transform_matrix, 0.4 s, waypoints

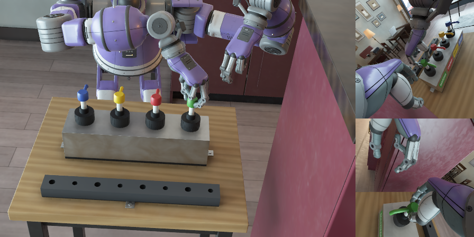R 519 165 1018, 0 2 -100, 71 71 2, 22, tips 15 27 124, 24 64 126, 6 65 125, -10 42 56. L 464 281 1065, 0 0 -100, -77 63 0, 46, tips 15 -16 124, 24 -77 125, 6 -78 126, -10 -40 66. Base. Camera 1550 -22 1789, -77 11 -63, 10 99 5
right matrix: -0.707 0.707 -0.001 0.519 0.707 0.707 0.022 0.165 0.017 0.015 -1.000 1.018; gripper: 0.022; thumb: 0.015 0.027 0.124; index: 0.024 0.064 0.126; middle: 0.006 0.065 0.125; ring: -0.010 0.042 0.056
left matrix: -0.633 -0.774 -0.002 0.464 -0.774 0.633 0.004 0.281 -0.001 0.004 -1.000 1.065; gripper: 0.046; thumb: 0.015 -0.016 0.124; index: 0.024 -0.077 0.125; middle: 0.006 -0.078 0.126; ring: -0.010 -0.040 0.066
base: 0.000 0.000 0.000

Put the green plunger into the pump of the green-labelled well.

right matrix: -0.707 0.707 -0.001 0.519 0.707 0.707 0.022 0.164 0.016 0.015 -1.000 1.017; gripper: 0.021; thumb: 0.015 0.026 0.124; index: 0.024 0.065 0.125; middle: 0.006 0.066 0.125; ring: -0.010 0.043 0.056
left matrix: -0.633 -0.774 -0.003 0.464 -0.774 0.633 0.004 0.281 -0.001 0.004 -1.000 1.065; thumb: 0.015 -0.017 0.124; middle: 0.006 -0.077 0.126; ring: -0.010 -0.041 0.066
